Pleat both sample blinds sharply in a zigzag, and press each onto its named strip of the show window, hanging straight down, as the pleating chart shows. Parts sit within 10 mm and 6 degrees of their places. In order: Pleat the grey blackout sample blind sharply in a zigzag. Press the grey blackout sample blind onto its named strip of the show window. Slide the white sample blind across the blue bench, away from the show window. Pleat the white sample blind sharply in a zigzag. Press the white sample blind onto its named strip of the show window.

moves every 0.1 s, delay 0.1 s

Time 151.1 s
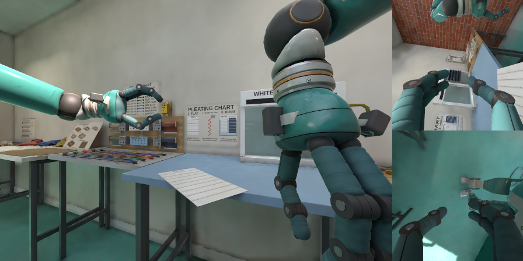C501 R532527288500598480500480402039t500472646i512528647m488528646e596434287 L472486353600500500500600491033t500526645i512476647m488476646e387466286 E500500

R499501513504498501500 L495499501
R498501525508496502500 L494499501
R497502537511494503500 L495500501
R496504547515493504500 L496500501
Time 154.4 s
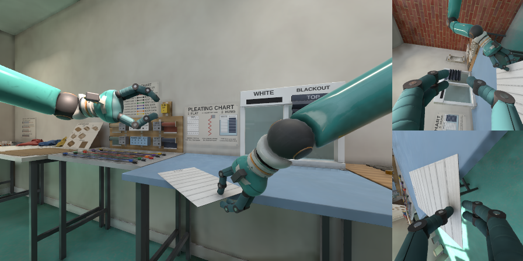C501 R519546353462571560538571440012t500485646i512515647m488515646e601465295 L470485353600500500500600491033t500526645i512476647m488476646e386466285 E500500

Rt500505500i500495500m500495500
Rt500505500i500495500m500495500
Rt500500499i500495500m500499500
Rt500499500i500494500
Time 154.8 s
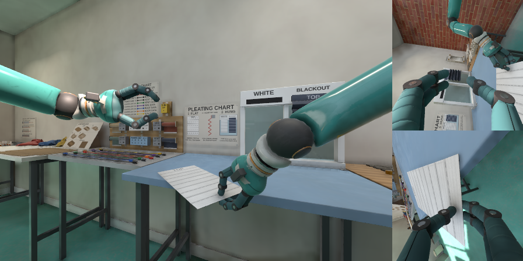C501 R519546353462571560538571440004t500490646i512510647m488511647e601465295 L470485353600500500500600491033t500526645i512476647m488476646e386466285 E500500

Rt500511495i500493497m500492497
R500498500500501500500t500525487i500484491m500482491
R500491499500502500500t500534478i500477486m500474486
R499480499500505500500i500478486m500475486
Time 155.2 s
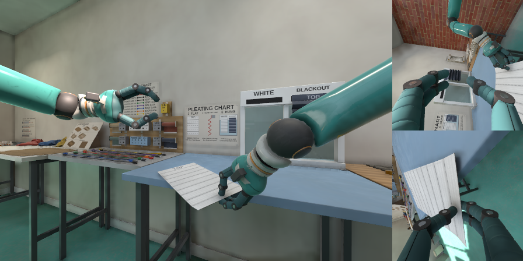C501 R519545353463571560537571440000t500493644i512505646m488508645e601464295 L470485353600500500500600491033t500526645i512476647m488476646e386466285 E500500

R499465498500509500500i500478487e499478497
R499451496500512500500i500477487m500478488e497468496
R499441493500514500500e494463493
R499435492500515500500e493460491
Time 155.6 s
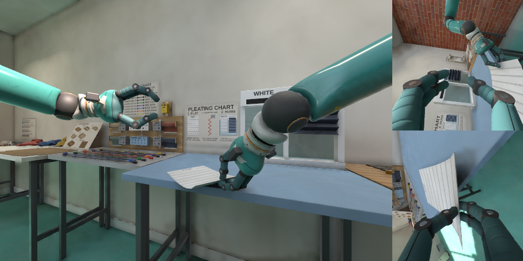C501 R519528352472570565528571436000t500494644i512505645m488506645e600453293 L470485353600500500500600491033t500526645i512476647m488476646e386466285 E500500

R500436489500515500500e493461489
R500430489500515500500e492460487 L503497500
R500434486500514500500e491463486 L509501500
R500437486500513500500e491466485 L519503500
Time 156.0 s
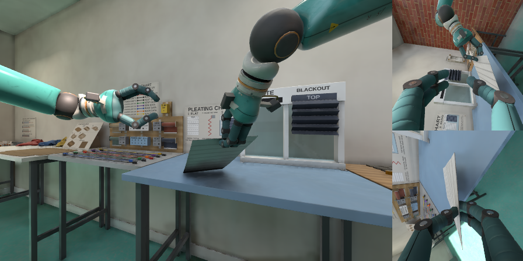C501 R520500348487570570513571431000t500495643i512506646m488507645e597436288 L471485353600500500500600491033t500526645i512476647m488476646e387466286 E500500

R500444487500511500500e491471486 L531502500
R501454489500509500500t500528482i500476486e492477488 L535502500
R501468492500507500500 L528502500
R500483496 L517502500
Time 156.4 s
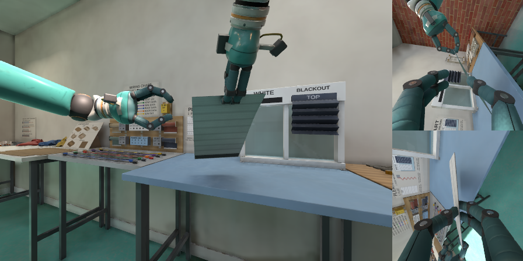C501 R520477342498569572502572431000t500495643i512506646m488507645e594425282 L483486354600501500499600491033t500526645i512476647m488476646e391467290 E500500

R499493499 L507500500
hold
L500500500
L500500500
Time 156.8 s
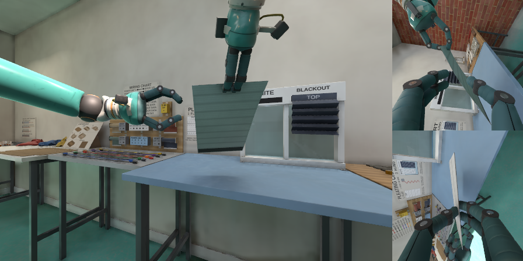C501 R520474342499570572501572430000t500495644i512506646m488507645e593425282 L486487354600501500500600491033t500526645i512476647m488476646e392467290 E500500

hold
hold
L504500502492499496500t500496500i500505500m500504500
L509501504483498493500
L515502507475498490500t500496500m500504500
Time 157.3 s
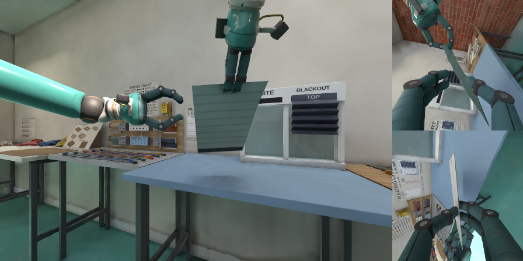C501 R520474342499569572501572431000t500495644i512506646m488507645e593425282 L488486354600495502505598479027t500523645i512479647m488478646e393469291 E500500

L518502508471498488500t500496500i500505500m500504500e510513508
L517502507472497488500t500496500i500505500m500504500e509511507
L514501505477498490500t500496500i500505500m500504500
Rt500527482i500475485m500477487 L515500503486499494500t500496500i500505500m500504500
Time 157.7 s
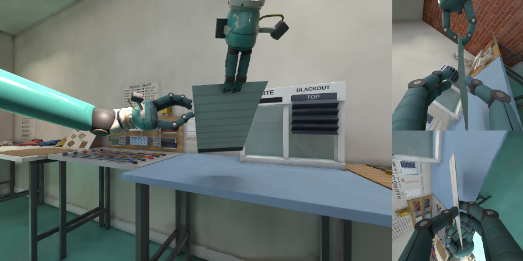C501 R520474342499569572501572431000t500495644i512506646m488507645e593425282 L496487358597480510522578442017t500518645i512485647m488483646e397474294 E500500

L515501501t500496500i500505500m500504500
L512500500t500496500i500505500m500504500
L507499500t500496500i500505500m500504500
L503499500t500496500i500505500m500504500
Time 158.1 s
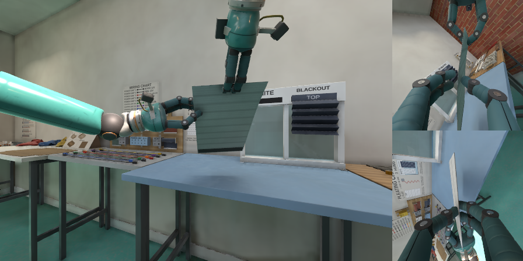C501 R520474342499570572501572430000t500495644i512506646m488507645e593425282 L500487358597480511523577440009t500514645i512490647m488487646e399475296 E500500

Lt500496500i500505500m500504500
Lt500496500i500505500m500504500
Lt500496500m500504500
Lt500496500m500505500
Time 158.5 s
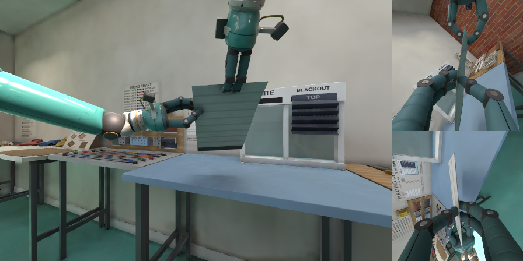C501 R520474342499569572501572431000t500495644i512506646m488507645e593425282 L500487358597480511523577440000t500510645i512494647m488491646e399475296 E500500

Lt500501500i500501499m500505500
Rt500521487i500481489m500482491 Lt500493497i500507497m500505498
Rt500507497i500493497m500494498 Lt500480489i500517491m500514492
Rt500499500i500501500m500501500 Lt500469480i500525486m500521487
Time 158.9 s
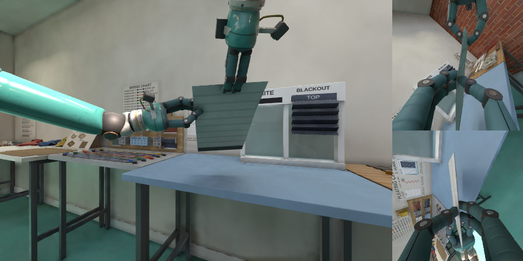C501 R520474342499569572501572431000t500494644i512506646m488507645e593425282 L500487358597480511523577440000t500508645i512496646m488494646e399475296 E500500

Rt500498500i500502500m500502500 Lt500469478i500526484m500523486
Rt500497500i500503500m500503500 Li500526484
Rt500497500i500504500m500504500
Rt500486500i500513500m500513500 Lt500471480
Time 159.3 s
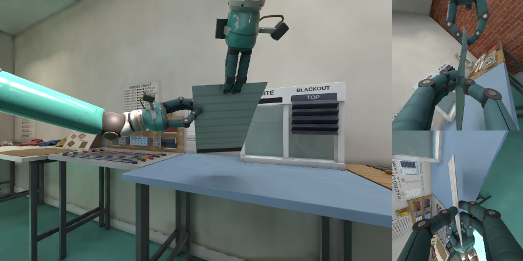C501 R520474342499569572501572431002t500491644i512509646m488510646e593425282 L500487358597480511523577440000t500506644i512496646m488495646e399475296 E500500

Rt500485501i500514501m500513501 Li500527484
Ri500512500
Rt500494501
Ri500503500
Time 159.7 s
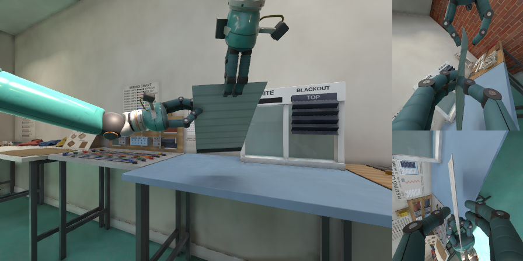C501 R520474342499569572501572431029t500477645i512523646m488522646e593425282 L500487358597480511523577440000t500506644i512496646m488495646e399475296 E500500

hold
Rt500499500m500501500
R500499499
hold
R500499498
R500498497
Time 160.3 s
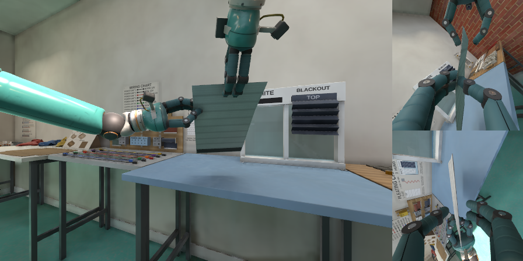C501 R520474341499569572501572431031t500475645i512524647m488524647e593425282 L500487358597480511523577440000t500506644i512496646m488495646e399475296 E500500

R500495492
R500492488e503500498
R501493490497497498500e505505501
R504496494492492495500e507506500
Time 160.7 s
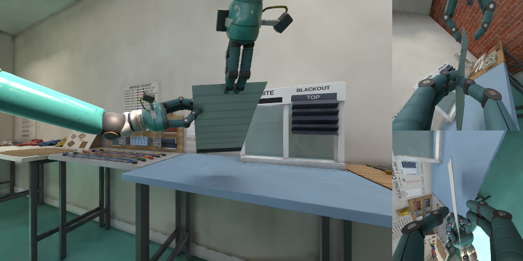C501 R520472338499570572501572430031t500475645i512524647m488524647e595425281 L500487358597480511523577440000t500506644i512496646m488495646e399475296 E500500

R509496496486484490500 L499499501503499500500
R513494495481476488500 L496498503507499500500
R516494495479468489500e516518502 L492495505512500501500
R519496497478462492500e515528509 L490493507516500501500
